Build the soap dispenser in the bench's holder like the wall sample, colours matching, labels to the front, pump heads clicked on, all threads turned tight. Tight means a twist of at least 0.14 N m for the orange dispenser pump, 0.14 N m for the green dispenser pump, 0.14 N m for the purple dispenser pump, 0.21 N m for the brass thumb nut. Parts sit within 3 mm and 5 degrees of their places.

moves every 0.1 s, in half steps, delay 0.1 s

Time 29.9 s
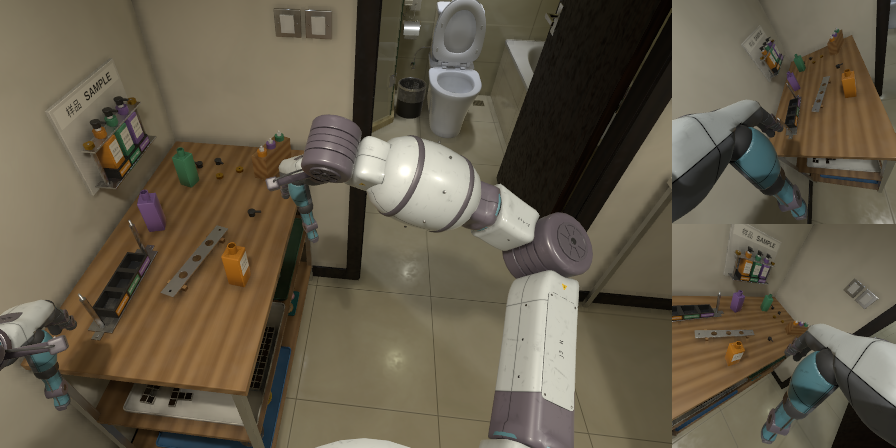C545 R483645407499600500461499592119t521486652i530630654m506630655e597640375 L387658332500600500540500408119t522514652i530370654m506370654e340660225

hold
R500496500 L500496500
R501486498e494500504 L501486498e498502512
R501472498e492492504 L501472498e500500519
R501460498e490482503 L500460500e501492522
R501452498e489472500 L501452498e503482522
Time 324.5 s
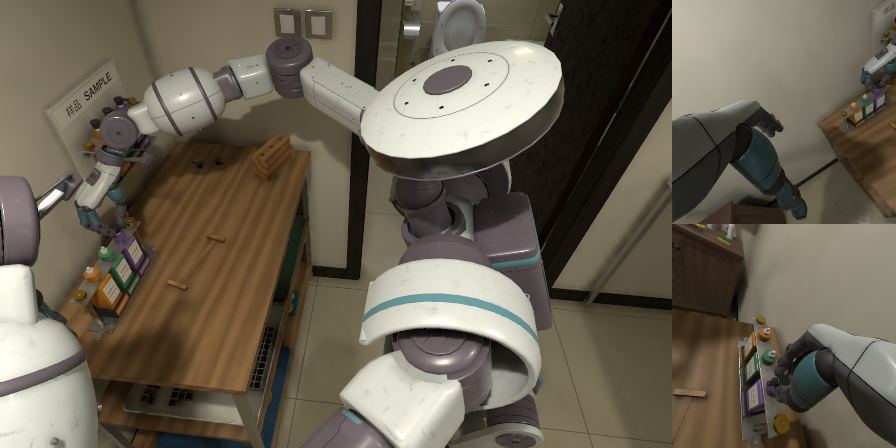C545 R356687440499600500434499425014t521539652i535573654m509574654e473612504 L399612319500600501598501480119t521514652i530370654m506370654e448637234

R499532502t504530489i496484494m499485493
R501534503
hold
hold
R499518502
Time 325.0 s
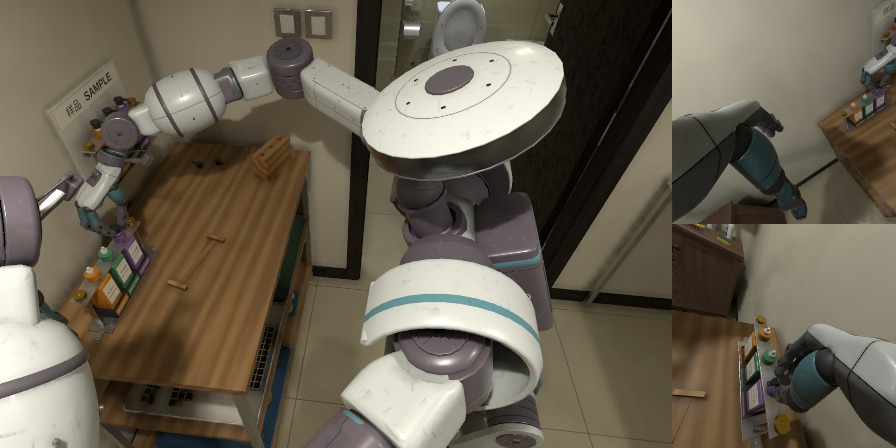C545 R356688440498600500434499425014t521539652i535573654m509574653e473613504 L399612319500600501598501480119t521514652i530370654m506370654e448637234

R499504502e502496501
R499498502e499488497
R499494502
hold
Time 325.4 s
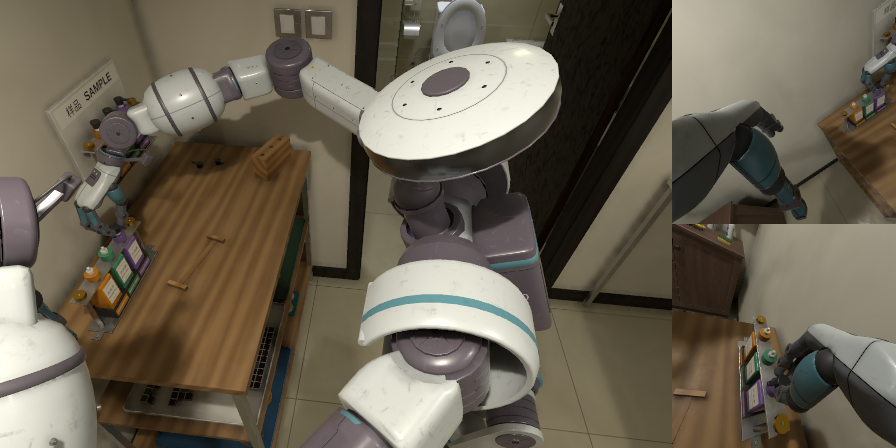C545 R356687440499600500434500425014t521539653i535573654m509574654e473612504 L398613319500600501598500480119t522514652i530370654m506370654e448638235

R502496501t503528490i496486495m499487494
Rt503527491
Rt503528490
Rt504531489i496484494m498485494
Rt502516495i498492497m499492497
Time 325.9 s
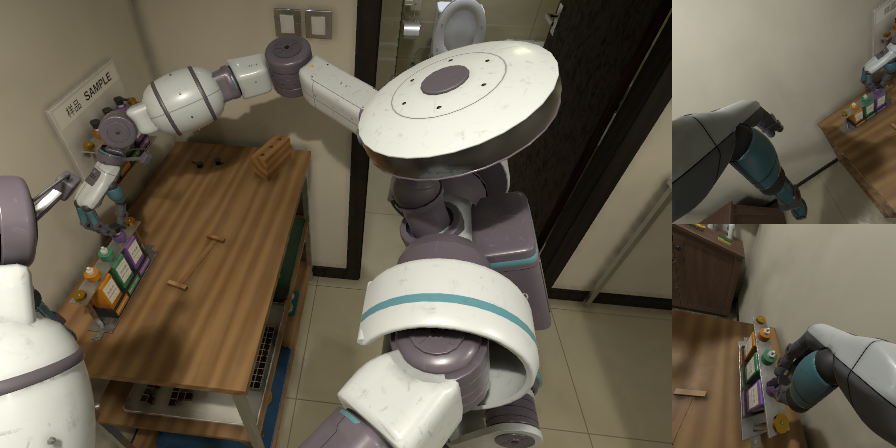C545 R356687440499600500434500425014t521539653i535573655m509574654e473611504 L398612320500600501598500480119t521514652i530370654m506370654e448637234

R500500500t500499500i501500500m501500500
R500502500i500501500m501501500
hold
Rt500500499i499501500m500501500
Ri500501500
Rt500496499i500505499m500505499
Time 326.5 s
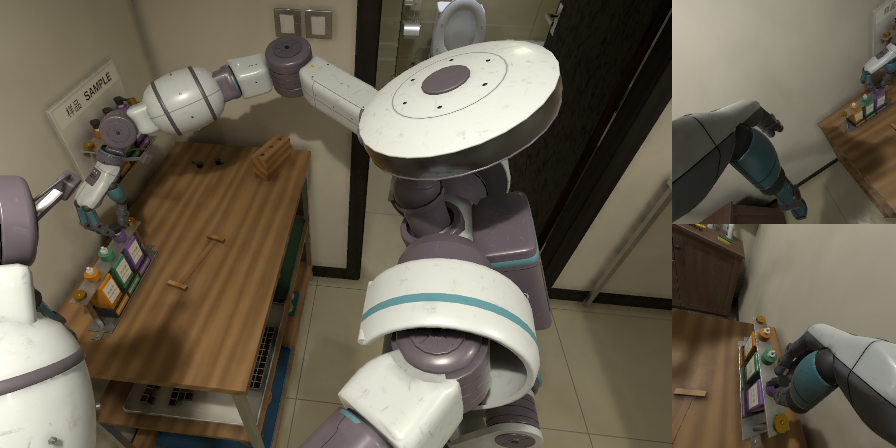C545 R356687440499600500434500425019t521536653i535576655m509576655e473611504 L398612320500600501598500480119t522514652i530370654m506370654e448637234

Rt500492500i500511499m500510499
R500488500t500492501i498512500m500512500
R500466500t501496501i498507500m500507500
R502448507t501500501m500502501
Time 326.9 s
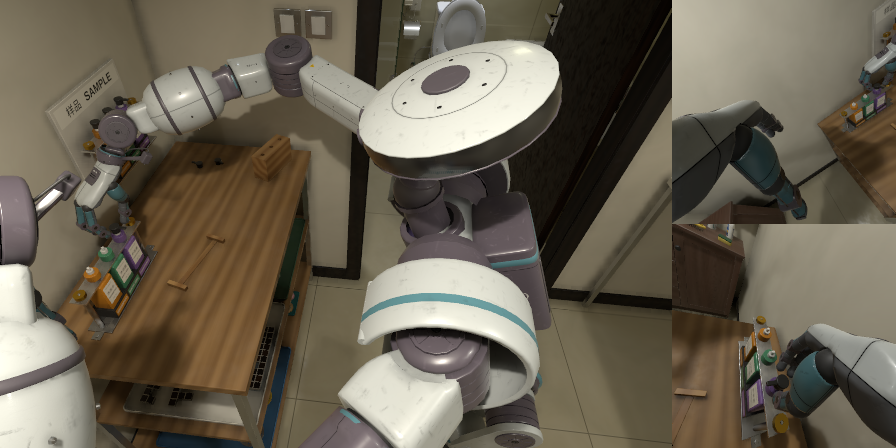C545 R356686440499600500434500425038t521529653i535587654m510587654e473611504 L398613320500600501598500480119t521514652i530370654m506370654e448637234

R505448515e512474507
R510458531500502500500t500501500
R513472547499504502500
R520492569501508503500
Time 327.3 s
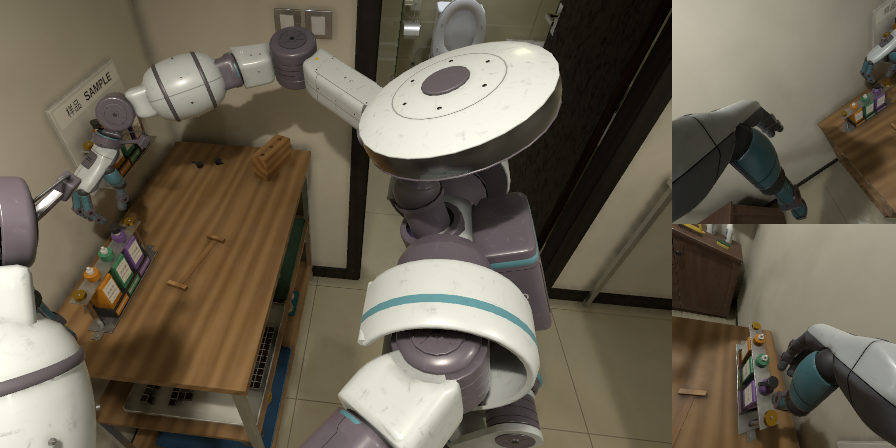C545 R357676444499600500433500425037t521529653i534587654m510587655e476607505 L398613319500600501598500480119t521514652i530370654m506370654e448637234

R524506585501508503500e551502542
R528518598501510503500e555504543
R530526605501510504500e558514546
R531530607502510505500e558518545 Le501498498
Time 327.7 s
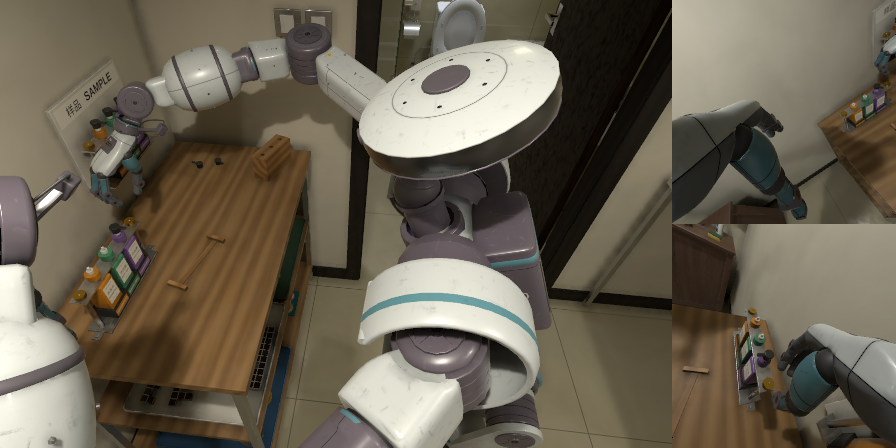C545 R362678461497600501429499430037t521529653i534587654m510587655e485607513 L398612320500600501598500480119t522514652i530370654m506370654e448637234

R533536610503510503500e557526542
R529524608502512505500e558516538
R533536608501512503500e554524534
R533532608503510503500e550522531
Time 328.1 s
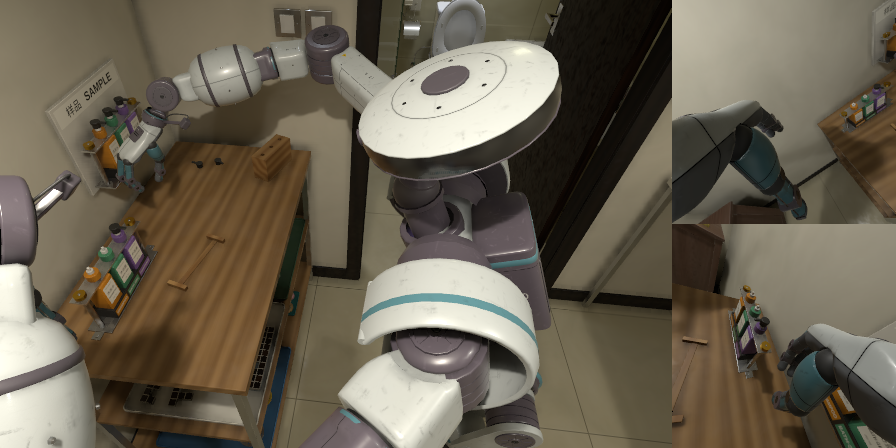C545 R369685486493600503423497436037t521529653i534587654m510587655e500612524 L398613320500600501598500480119t521514652i530370654m506370654e448637234

R531532607503510503500e552518527
R531532609503510503500e548518526 Le499502502
R531532609503512503500e545522523
R533534608503512503500e541524521
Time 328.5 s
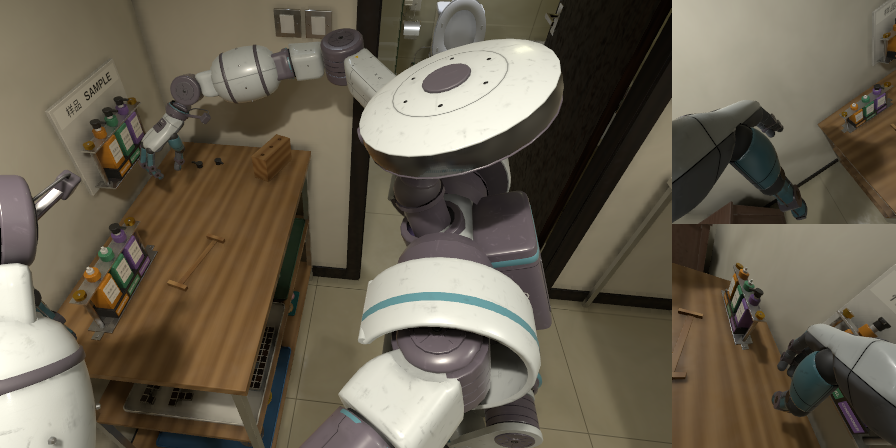C545 R375691508491599505419496441037t521529653i534587654m510587655e509617529 L398613320500600501598500480119t522514652i530370654m506370654e448637234

R531530609503512503500e544520518
R531528607503510503500e535516515
R531532607503510503500
R531532607503510503500
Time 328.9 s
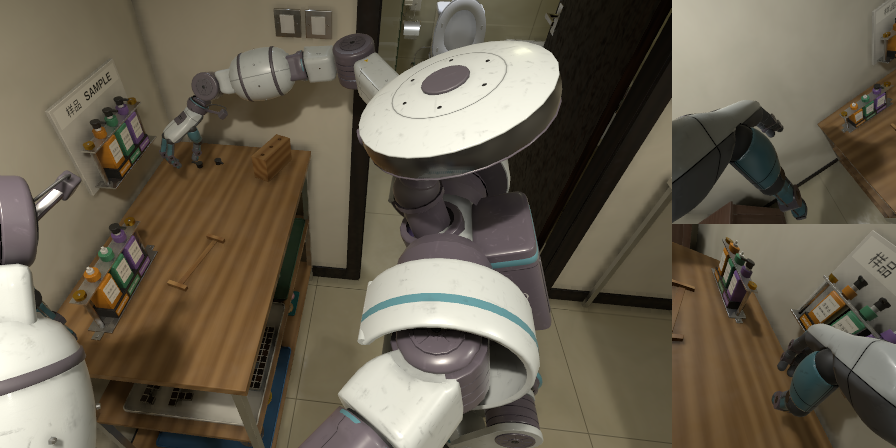C545 R381696527490599507415495447037t521529653i534587654m510587655e515620531 L398612320500600501598500480119t522514652i530370654m506370654e448637234

R531532609505510504500
R531530609505510504500e521516507
R531530609505512504500e517516506
R529532602503512503500e511520504
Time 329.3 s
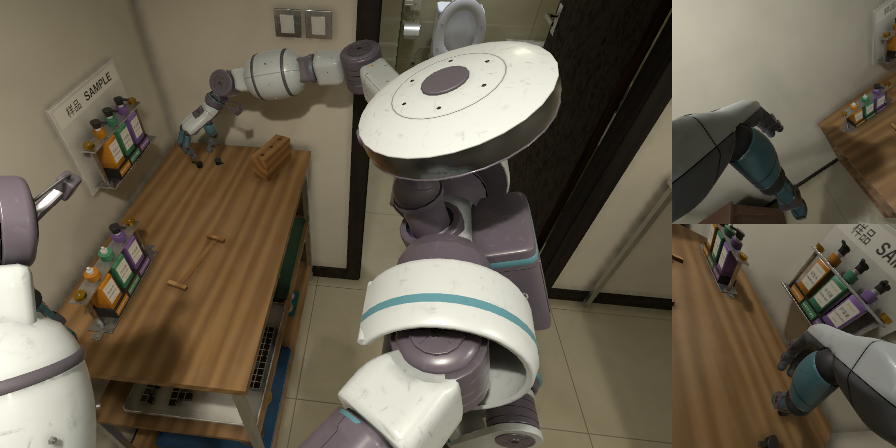C545 R387702549488599510412494453037t521529653i534587654m510587655e521625534 L398612320500600501598500480119t522514652i530370654m506370654e448637234

R524538592503510503500e504526501
R519544577503508503500e494524500
R510550559
R503554537
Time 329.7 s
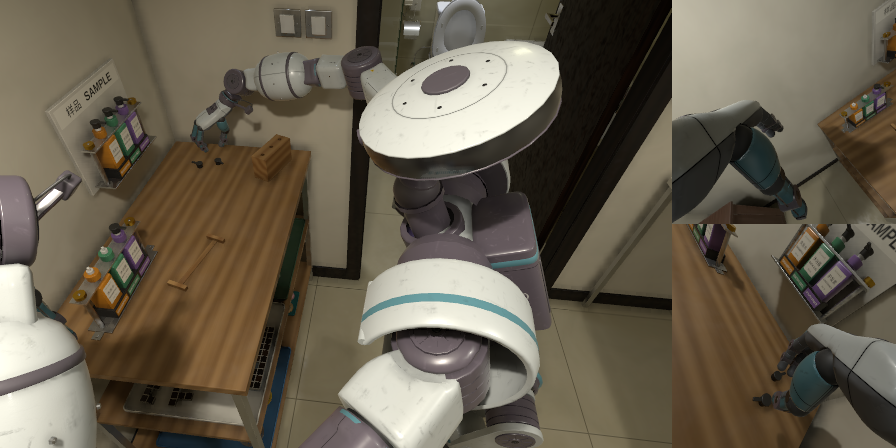C545 R391710566486598512409493459037t521529653i534587654m510587655e522629534 L398612320500600501598500480119t521514652i530370654m506370654e448637234

R497548520502502501500
R495532509
R499516502
hold
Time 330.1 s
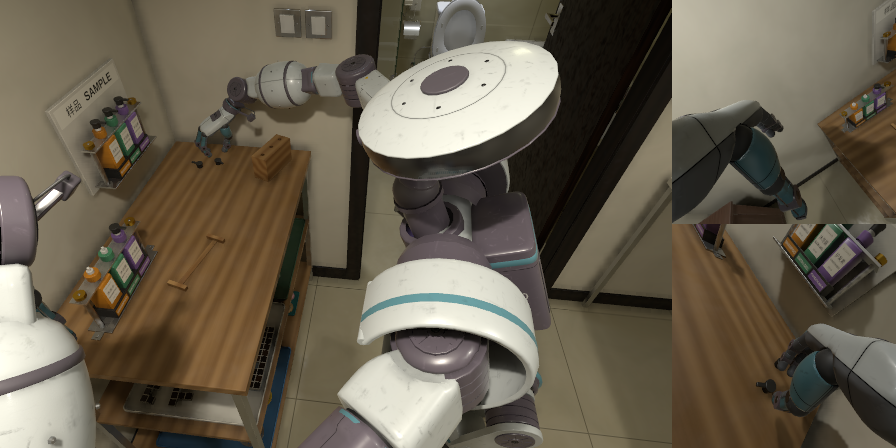C545 R391719570486598513409493460037t521529653i534587654m510587655e518635532 L398613320500600501598500480119t521514652i530370654m506370654e448637234

hold
hold
R499522497
R496544492
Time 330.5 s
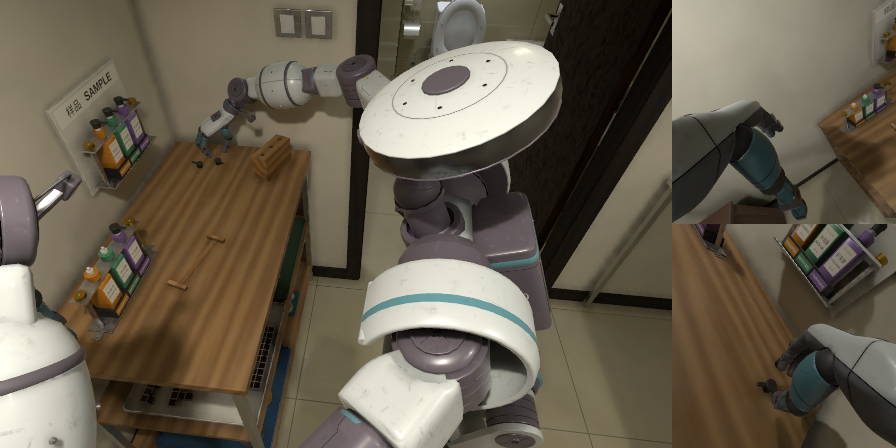C545 R391719570486598513409493460037t521529653i534587654m510587655e519635532 L398612320500600501598500480119t521514652i530370654m506370654e448637234

R496556494
R494546500e480518491
R497528503e485510495
hold
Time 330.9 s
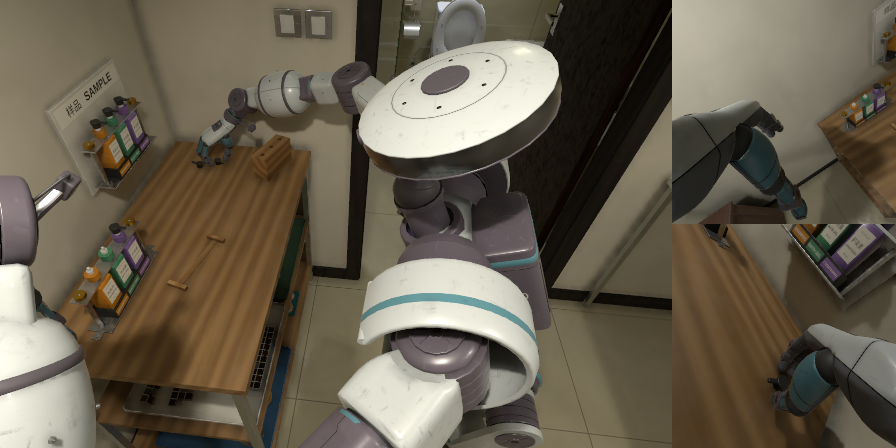C545 R390728570486598513409493460037t522529653i534587654m510587655e516639531 L398612320500600501598500480119t522514652i530370654m506370654e448637234

hold
R499506502500498500500
hold
hold
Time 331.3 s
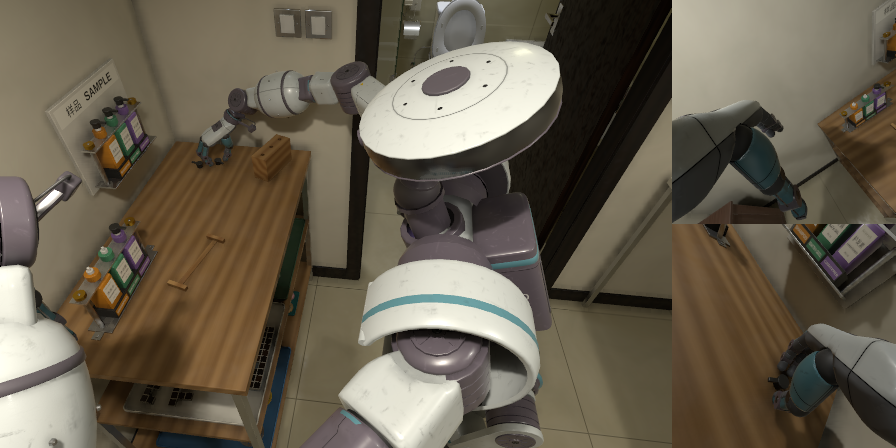C545 R390728570487598513409493459037t521530653i534587654m510587655e515639531 L398612319500600501598500480119t521514652i530370654m506370654e448637234

Rt500499501
R500502500t500502501i500498501m500496500
R501498498t500504500i500497500m500494499
R501496498t500505500i500496500m500494500
Rt500506500i500495500m500495500
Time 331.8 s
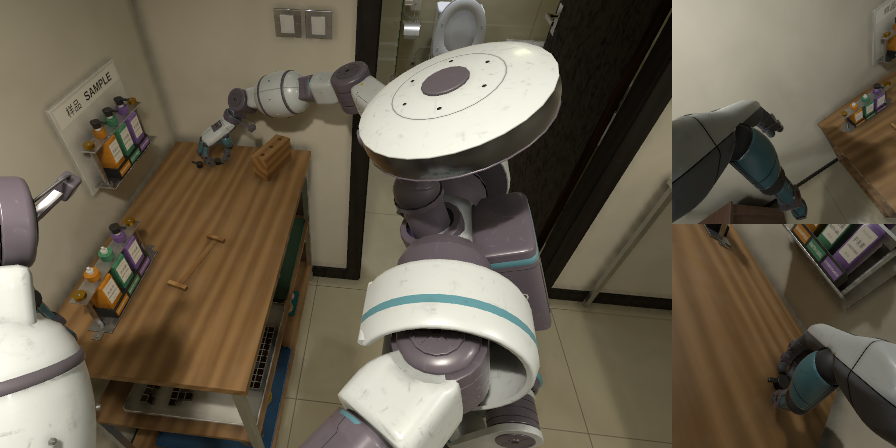C545 R391728570487598513409493459031t521532653i534585654m510583654e515639531 L398613320500600501598500480119t521514652i530370654m506370654e448637234

Ri500496500m500495500
Rt500505500i500496500m500494500
Rt500505500i500495500m500495500
Rt500501500m499500500
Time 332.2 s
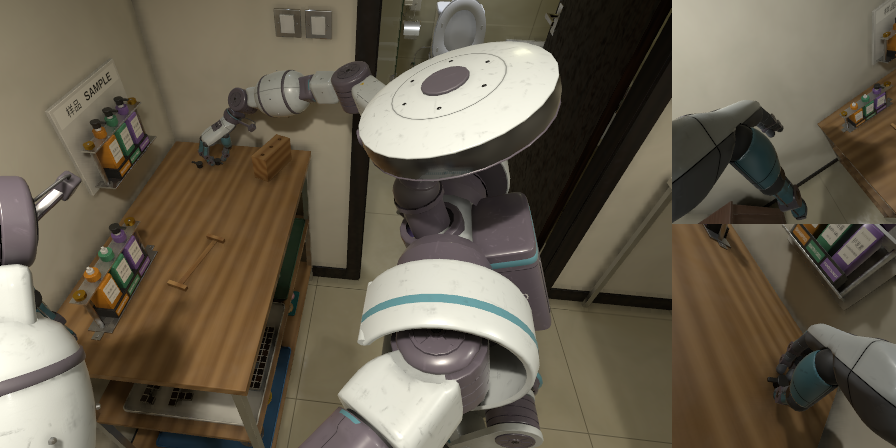C545 R391727569486598513409493459021t522537654i534580654m510577655e516639531 L398612319500600501598500480119t521514652i530370654m506370654e448637234

Ri500495500
Rt500508498i500498499m499495498
R503490499t502521494i499493497m500490496
R504470495t502522493i498492497m500489496
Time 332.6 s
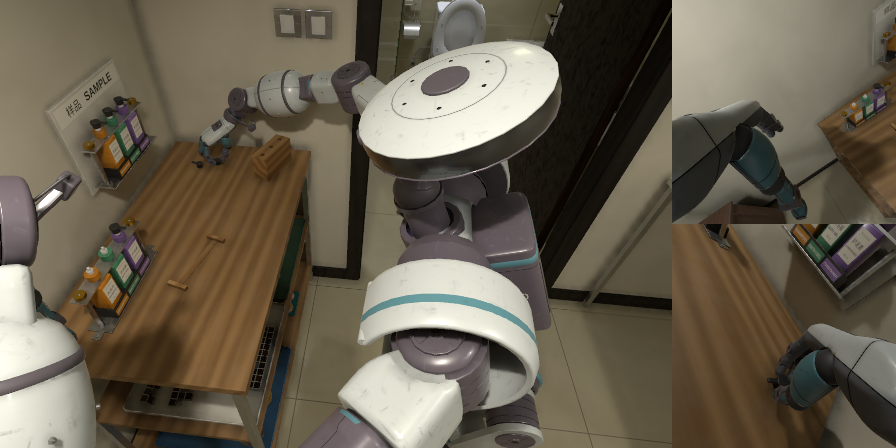C545 R391727569486598513409493459018t521538654i534577655m509576654e516639531 L398612320500600501598500480119t521514652i530370654m506370654e448637234

R504452489t502523493i498490497m500489496
R504446482t502523492m499488495
R502460482500498500500i498489496
R500480489
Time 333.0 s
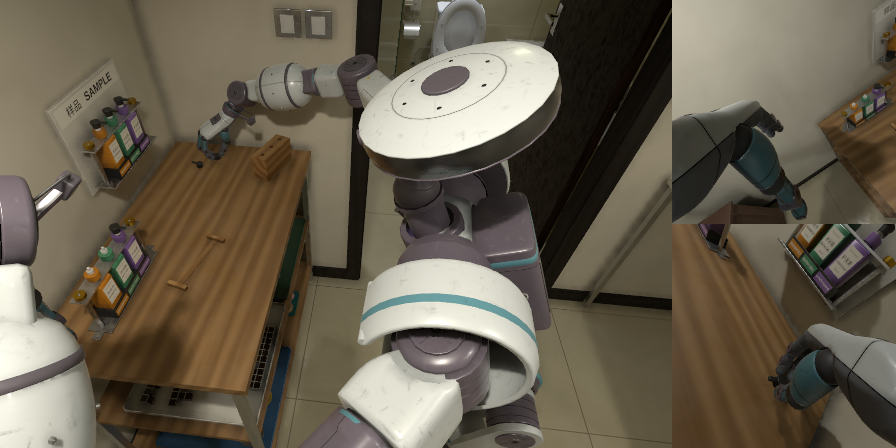C545 R391718567486598513409493459015t522541653i534578654m509576655e520634533 L398612320500600501598500480119t522514652i530370654m506370654e448637234

hold
hold
hold
R497482480500498500500e504482501
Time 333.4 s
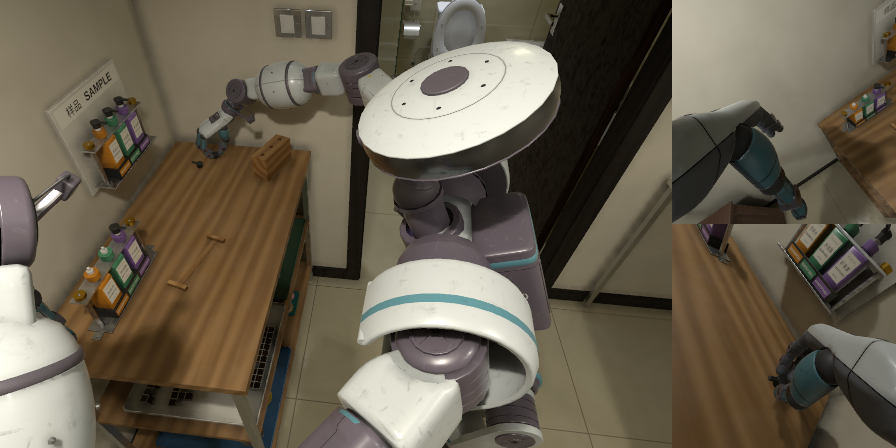C545 R391717566486598513409493458015t522541653i534578654m509575655e521633533 L398613320500600501598500480119t522514652i530370654m506370654e448637234

R493464455500496500500
R485454431500492500500t502524492i498488497m499487495
R483462417499490497500t502522493m499488495
R476464406498488499500e498472499
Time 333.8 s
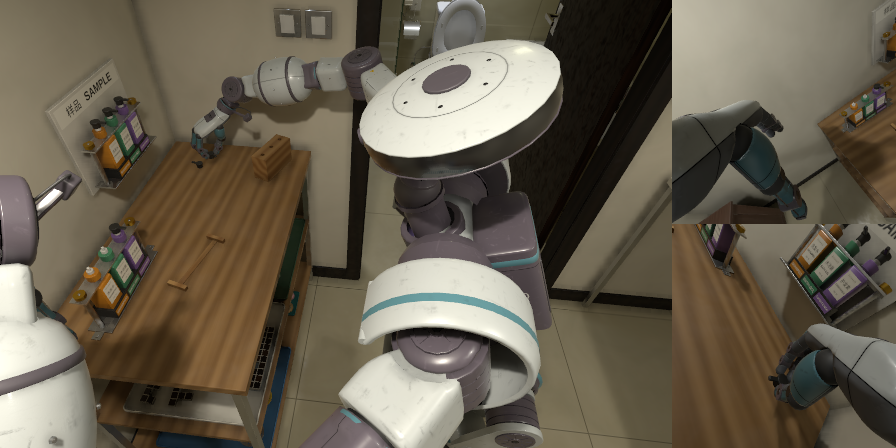C545 R389711556486598513411493455015t522541653i533578654m508575655e522629534 L398612319500600501598500480119t521514652i530370654m506370654e448637234

R473466399500488500500
R471466392500486500500
R471466387498486499500t502524492
R470466389498486499500t502522492e476478491
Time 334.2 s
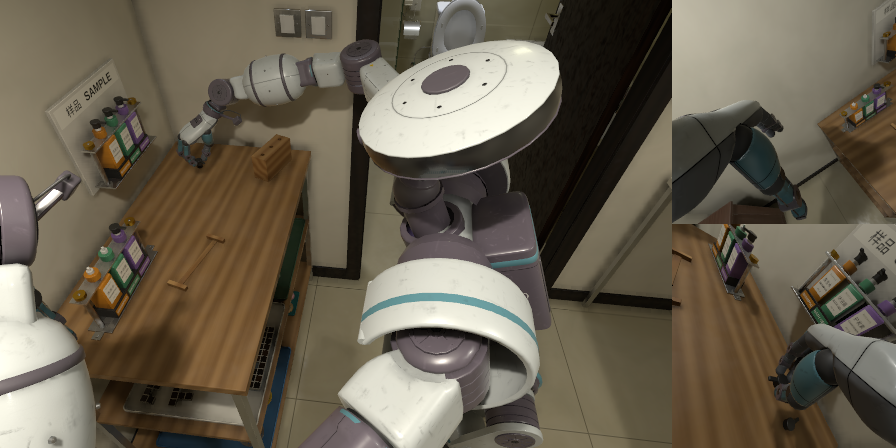C545 R384704536485598512415493447015t522541653i533577655m508575655e521624534 L398613320500600501598500480119t522514652i530370654m506370654e448637234

R472468390500486500500e474476490
R472468390500486500500e468478488
R472468390498488499500e469478487
R469464391498488499500e459478483
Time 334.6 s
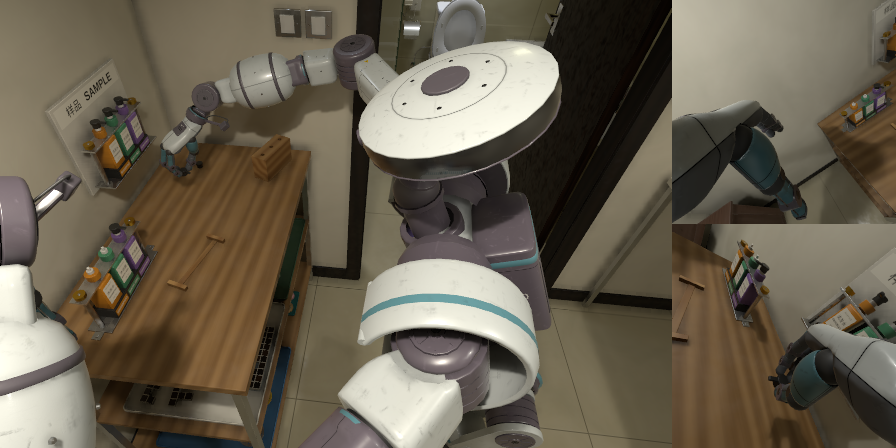C545 R378698513484598511421494439015t522541653i533577655m508575655e516620532 L398613320500600501598500480119t521514652i530370654m506370654e448637234

R472466390498486499500e460476481
R472468390500486500500
R470466389500486500500
R472470390498486499500e452480474
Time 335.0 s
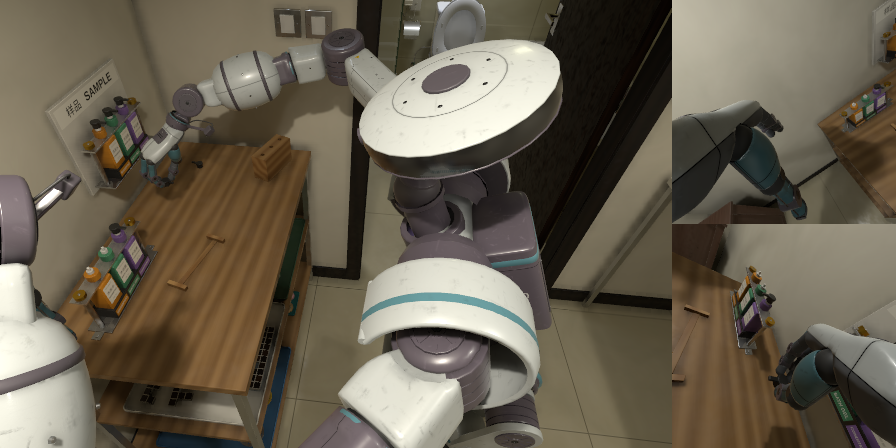C545 R373691492483598509426494433015t522541653i533577655m508575655e508615528 L398612320500600501598500480119t521514652i530370654m506370654e448637234

R469466391497486501500
R471466392499486502500
R472468390500486500500e443478464
R472468390500486500500
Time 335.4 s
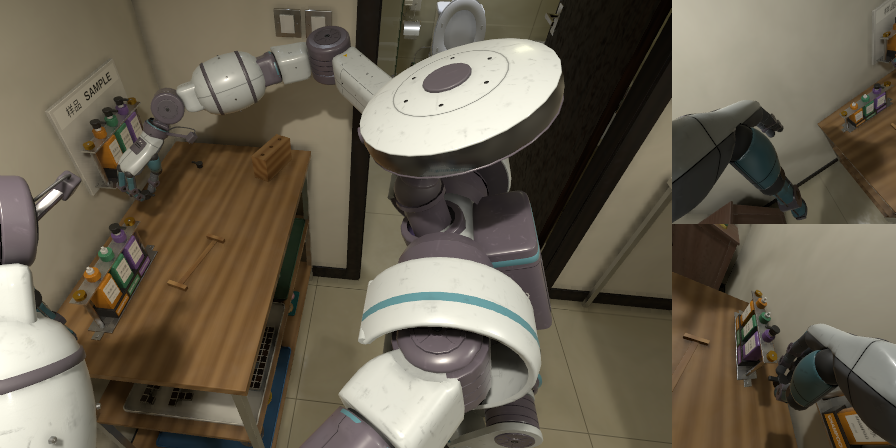C545 R367684469482598507433493426015t522541653i533577655m508575655e498612522 L398613320500600501598500480119t521514652i530370654m506370654e448637234

R470466389500488500500
R470464389500488500500e444480456
R471466392500486500500e439478450
R474470397499486502500e445482452
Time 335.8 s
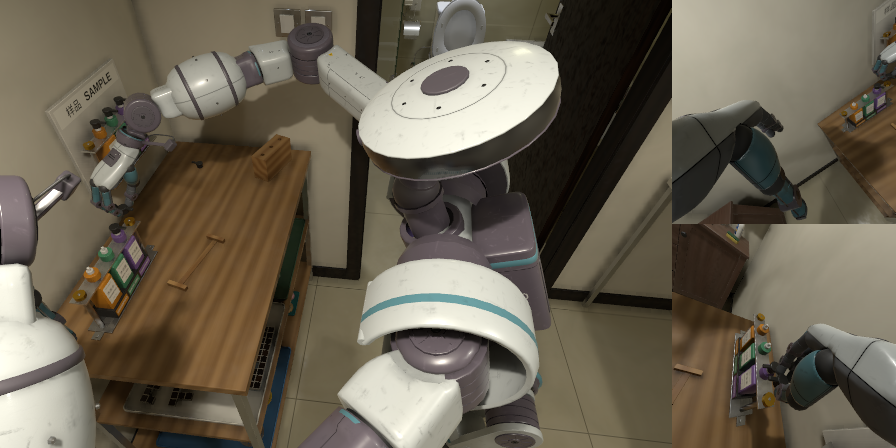C545 R360676445482598506441494419015t522541653i533577655m508575655e483606512 L398612320500600501598500480119t522514652i530370654m506370654e448637234

R475478404499488502500e449488454
R478486420500492500500
R481500434498492499500
R489522454
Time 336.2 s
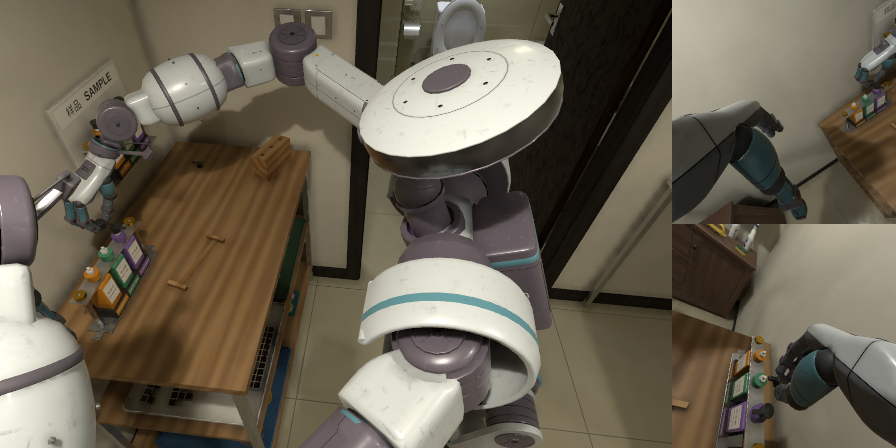C545 R356673429482598505446494416015t522541653i533577655m508575655e476604505 L398612319500600501598500480119t521514652i530370654m506370654e448637234

R491534471499496502500
R496538488e488512491
R499536496
R501520498
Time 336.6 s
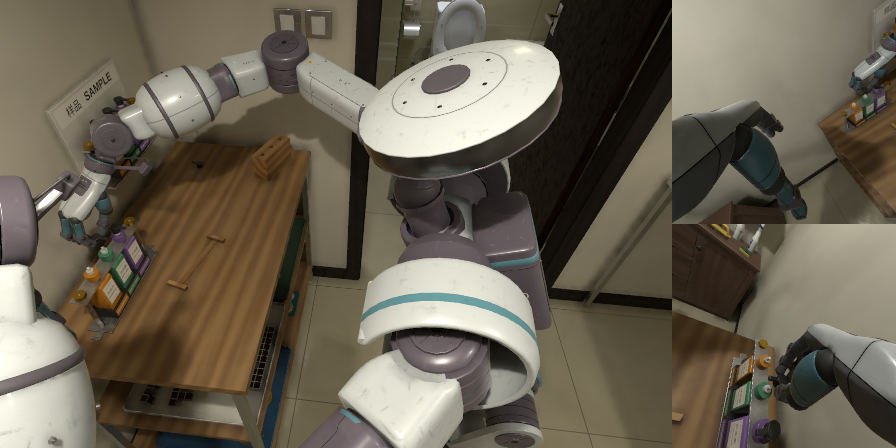C545 R355681423481598504448493415015t522541653i533577655m508575655e471608501 L398613320500600501598500480119t522514652i530370654m506370654e448637234

hold
R500500500
hold
hold
hold
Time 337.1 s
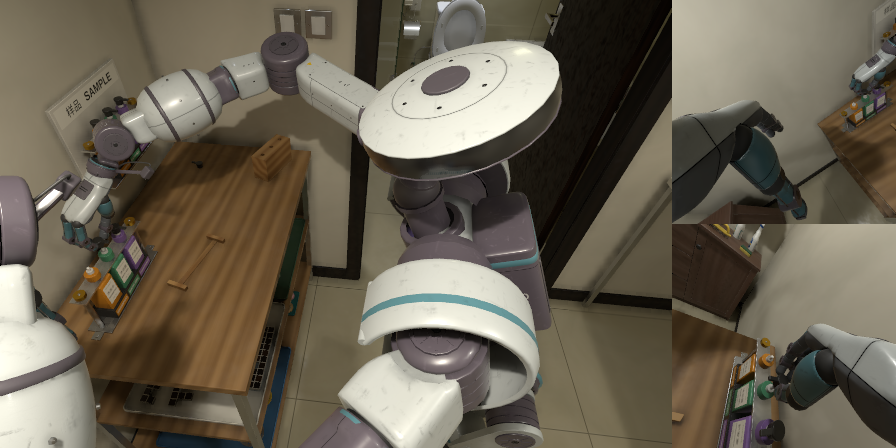C545 R355682423481598504448493415015t522541653i533577655m508575655e471608501 L398612320500600501598500480119t521514652i530370654m506370654e448637234

R499506504
R500512506499502502500t501521493
R500520506
R501522503
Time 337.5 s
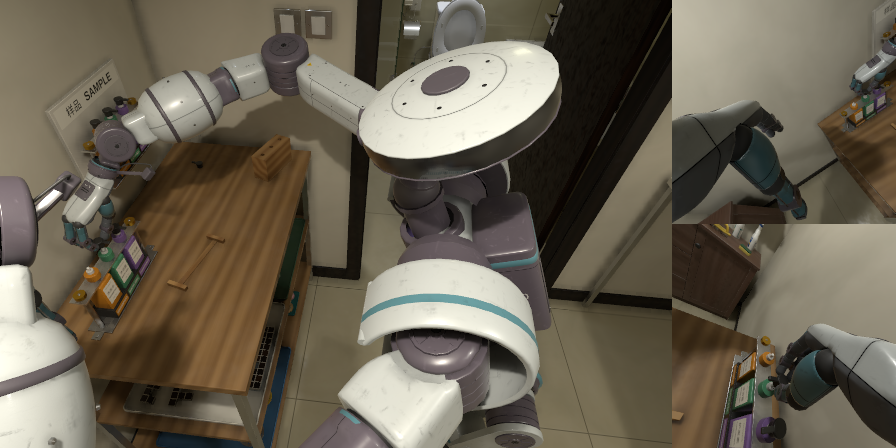C545 R354683424480598503448492415015t521541653i533577655m508575655e471609501 L398613319500600501598500480119t521514652i530370654m506370654e448637234

R500522500
R500522500t502523492i498488495m500487494
R500522500t503526491i498486495m500486493
Rt504530489i498486495m500485493
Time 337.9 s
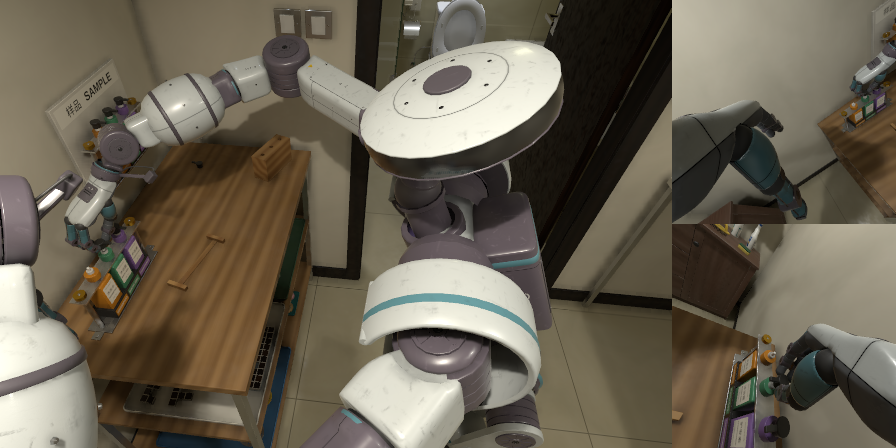C545 R354685424479598503448492415015t520540653i533576654m508575654e471611502 L399612319500600501598501480119t521514652i530370654m506370654e448637234

Rt504531488i498485494m499484492
Ri498485495
hold
hold
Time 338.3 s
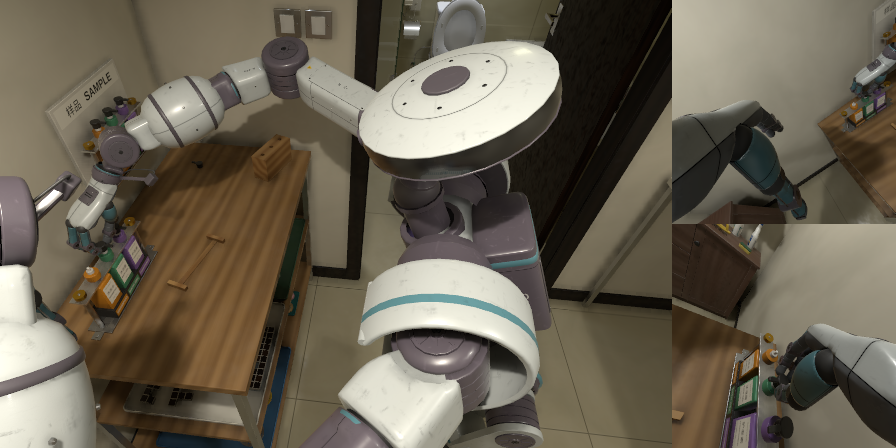C545 R355687424480598503448492415014t521540653i534576654m508574654e471611502 L398612319500600501598500480119t521514652i530370654m506370654e448637234

R499510502500498500500
R499512502
R499516502
R499522502
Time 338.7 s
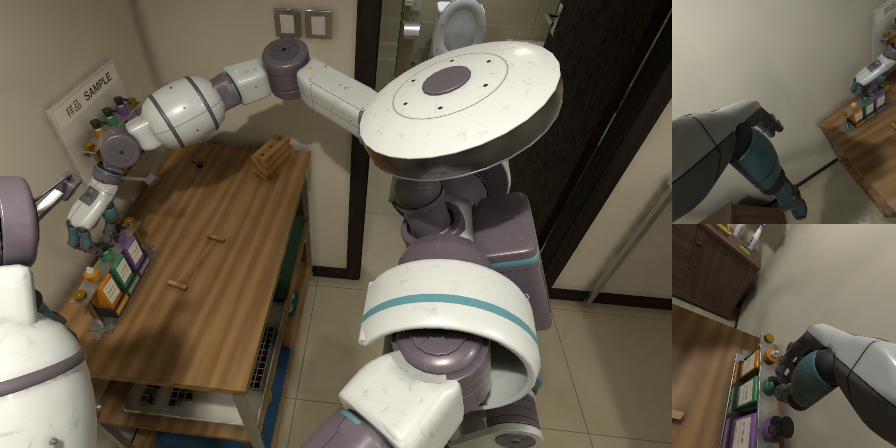C545 R355687424479598503448492415014t521541653i534576654m508574654e471612502 L398612319500600501598500480119t522514652i530370654m506370654e448637234

R499526502501498498500e495506496
R499530504
R497532503t504532487i497486495m500485494
hold
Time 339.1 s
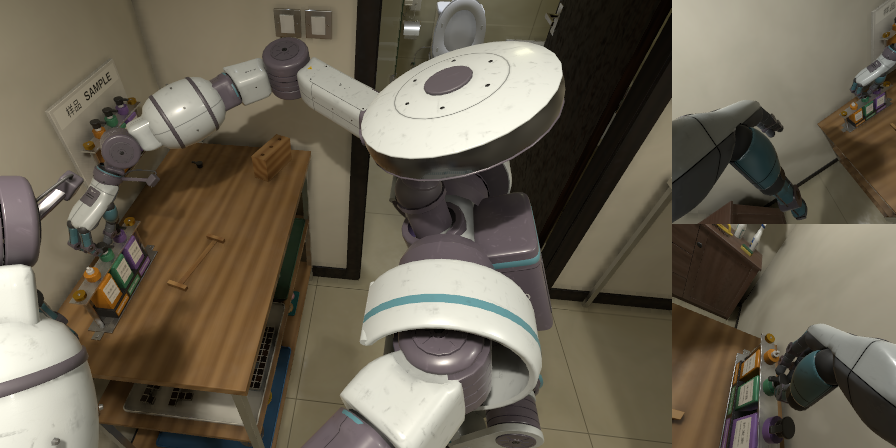C545 R355687424479598503449491414014t521541653i534576654m508574653e471612502 L399612319500600501598501480119t521514652i530370654m506370654e448637234

R499532504
hold
hold
hold
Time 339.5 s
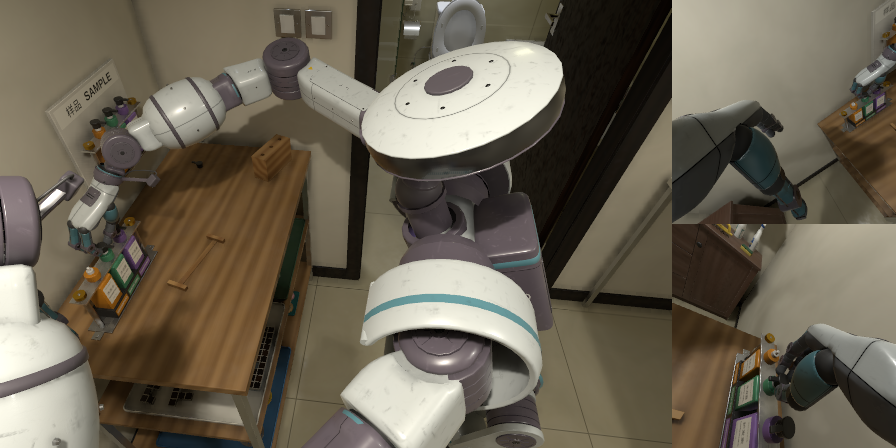C545 R355687424479598502449491414014t521541653i534577654m509575654e471612502 L399612319500600501598501480119t521514652i530370654m506370654e448637234

R497518503
R497504503
R497498503
R497494501
R500494500
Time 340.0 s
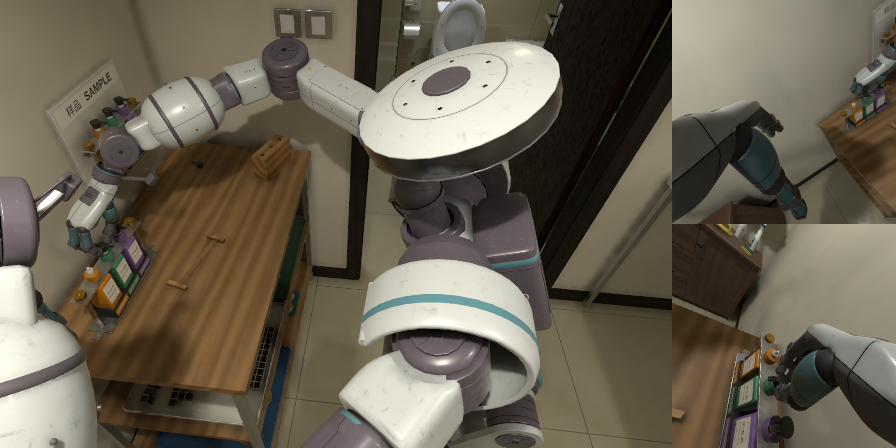C545 R354687424480598503449492414014t522541653i534577654m509575654e471612502 L398613319500600501598500480119t521514652i530370654m506370654e448637234

hold
hold
hold
R500498500t502524491i498489496m499488495
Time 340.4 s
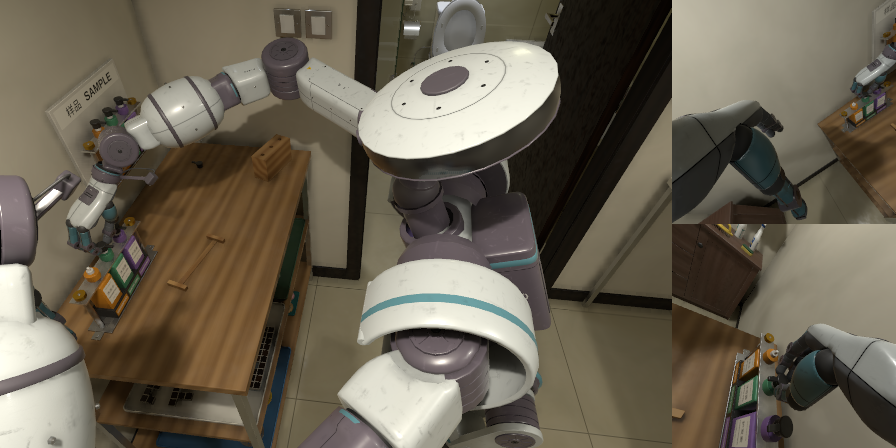C545 R354687424480598503449492414015t522541653i534577654m509575654e471612502 L398612320500600501598500480119t522514652i530370654m506370654e448637235

Rt501508498i499496499m500496499
R502500501t500499500i500501500m500501500
hold
Ri500501500m500501500
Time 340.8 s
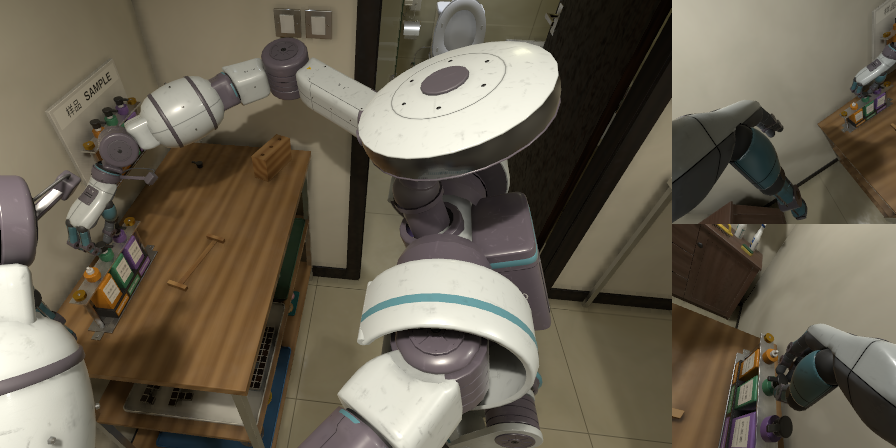C545 R354686424480598503449492414017t522539653i534578654m509576655e471612502 L398612320500600501598500480119t522514652i530370654m506370654e448637234

R500500500t500500499m500501500
Rt500498500i500503500m500503500
R500496500t500493500i500507500m500508500
R500476500t499490500i499511500m500511500e501484498
R499454502500502500500t499493500i500507500m500507500e506470500
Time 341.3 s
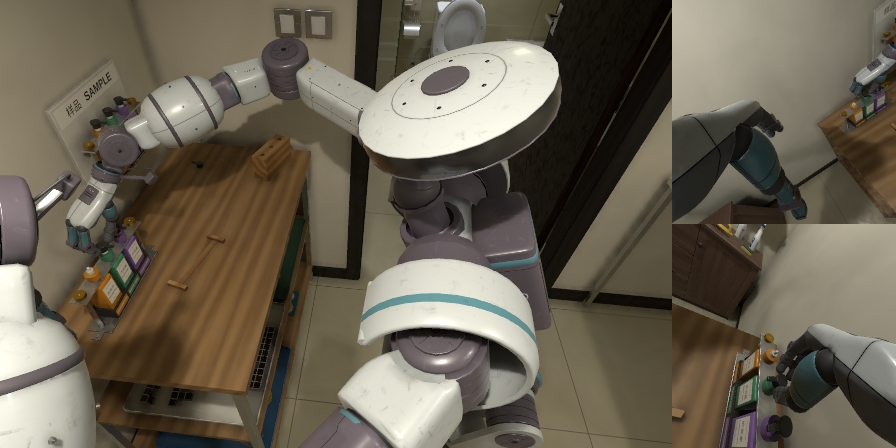C545 R354686424480598503449492414024t522536653i534582654m509580655e471612502 L398612320500600501598500480119t521514652i530370654m506370654e448637234

R501442509500506500500i500502500e513462505
R504452523499514497500i500498500
R506466543499524497500
R508484560498534495500i500498500
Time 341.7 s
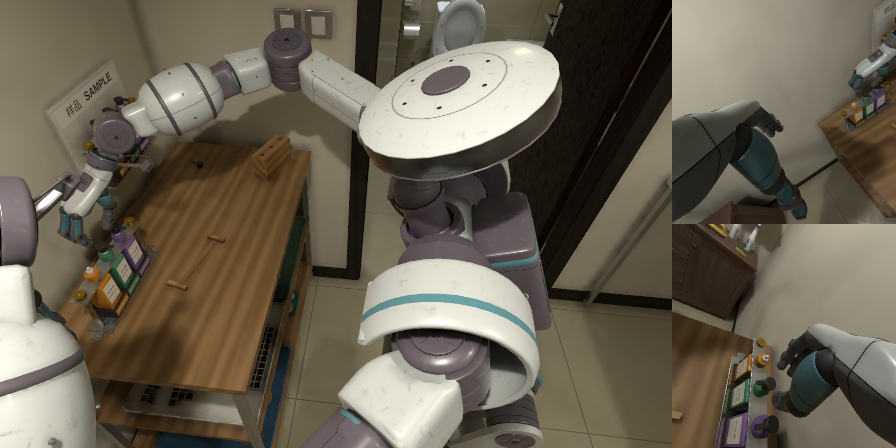C545 R355677426481598504445492417038t521529653i534588654m509587655e473606503 L398613319500600501598500480119t521514652i530370654m506370654e448637234

R512502579498544495500i500499500e539448521
R513514594496554494500
R514522603496560494500e544460525
R516528604496562494500e539502533
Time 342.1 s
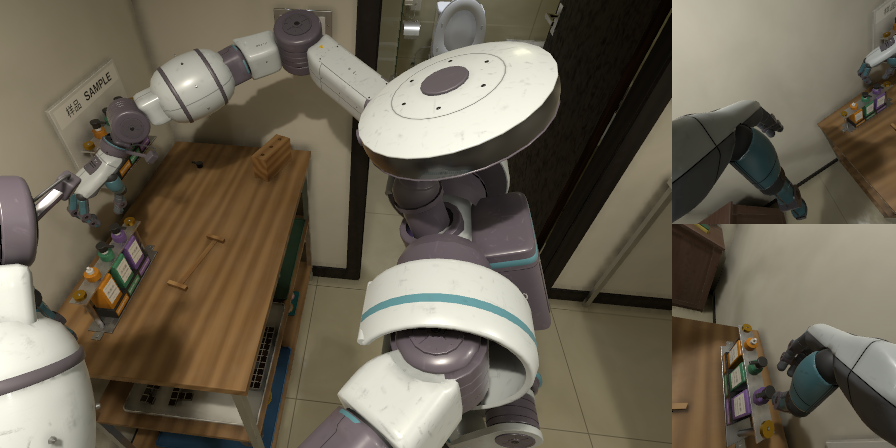C545 R357676441485599506424493436037t521529653i534587654m509587655e481596507 L398613320500600501598500480119t522514652i530370654m506370654e448637235

R515530605496562494500e541520538
R514532607495562496500
R514528609494562498500e536528534
R514528607494562498500e535530532
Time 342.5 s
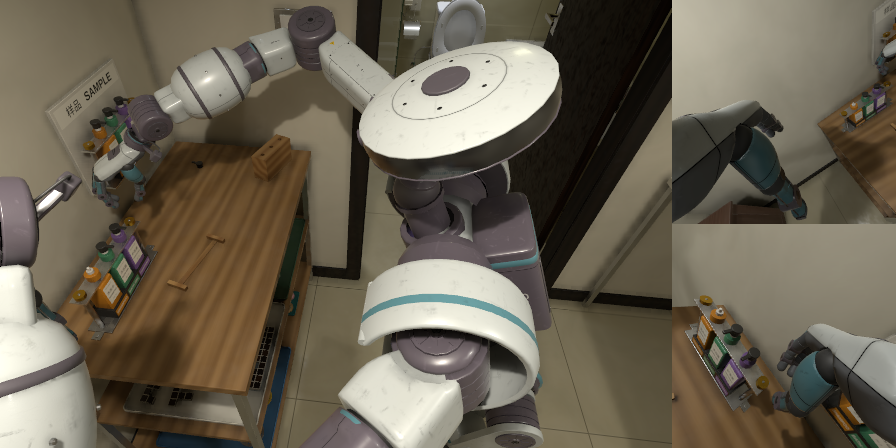C545 R360681462492599507404494474037t521529653i534587654m509587655e489598514 L398613320500600501598500480119t521514652i530370654m506370654e448637234

R516532608492562497500e527526525
R517532606494562498500e521518518
R514528607494562500500e522514516
R514528607494562500500e517512512
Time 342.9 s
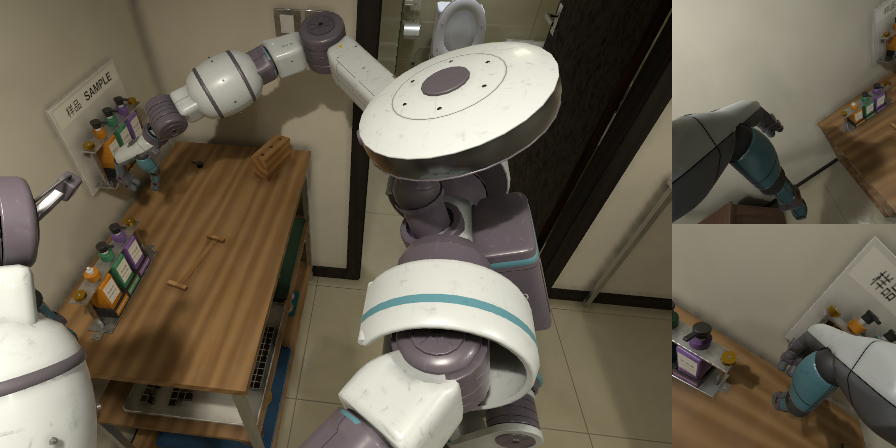C545 R363687483496600503401495516037t521529653i534587654m509587655e495603519 L398613320500600501598500480119t522514652i530370654m506370654e448637234

R515532610494562500500e511518510
R516528608495562502500e507516509
R516532608495562502500e504514506
R517530606497562503500e499518502
